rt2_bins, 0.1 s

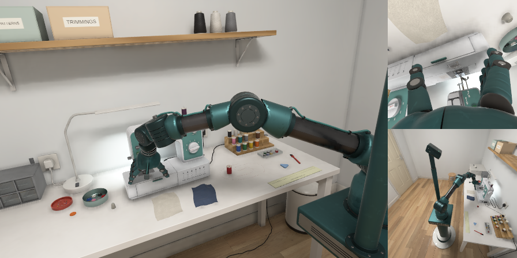R 532 647 114, 44 2 -90, 25 96 15, 126, tips 0 -76 145, 35 75 147, 12 74 147, -12 74 146, -35 74 146. Camera -351 762 598, 89 -34 -32, -38 -92 -7

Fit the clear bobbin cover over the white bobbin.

0 121 127 124 142 130 99 0 128 128 128 128 128 128 128 128 128 128 128 128 128 128 128
